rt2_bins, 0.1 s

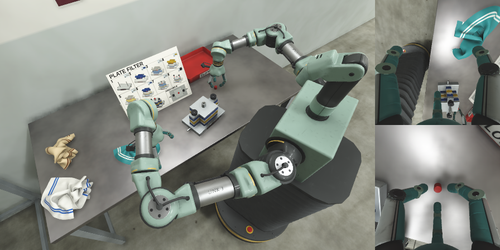R 558 -246 45, 0 0 -100, -24 -97 0, 46, tips 0 -31 147, 27 16 147, -27 15 147. L 448 361 210, 0 0 -100, 93 38 0, 142, tips 0 82 147, 71 -41 147, -71 -41 147. Base. Camera 83 548 913, 39 -41 -82, -77 -63 -5

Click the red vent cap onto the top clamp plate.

0 128 127 123 128 128 128 185 128 133 128 124 125 128 132 126 128 128 128 128 128 128 128 0 128 128 128 128 128 128 128 128 128 128 128 128
